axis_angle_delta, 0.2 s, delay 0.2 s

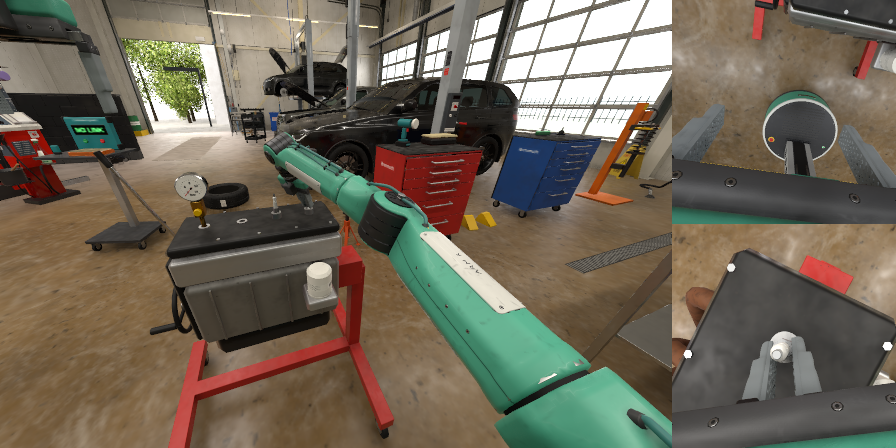R 847 -161 40, 26 -35 -90, -80 -60 0, 16. L 614 237 336, 0 0 -100, 0 -100 0, 110. Camera 142 -28 337, 84 -28 -47, -32 -95 0

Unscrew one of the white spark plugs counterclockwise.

right position: -0.1 -0.1 0.1; rotation: 0.01 0.01 1.00 13.8; gripper: 0.0
left position: 0.1 -0.1 0.0; rotation: 0.88 0.38 -0.30 0.1
